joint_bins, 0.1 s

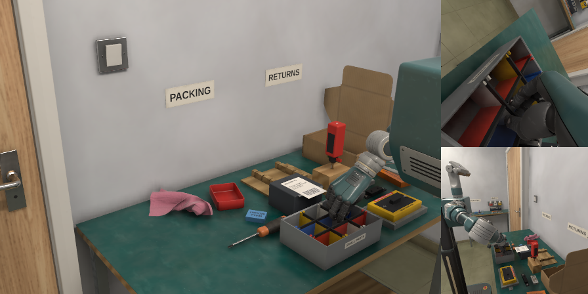R joints 80 55 -124 120 71 -19 -41, 369 -76 61, 28 5 -96, -20 98 -1, 0, tips 16 40 124, 21 54 125, 5 53 124, -10 40 66, -21 39 59. Torso joints 760. Base. Camera -396 777 721, 78 -49 -38, -53 -85 0

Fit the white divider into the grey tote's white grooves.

128 128 128 128 128 128 128 0 127 115 131 129 139 130 128 138 130 128 128 128 128 128 128 128 128 128 128
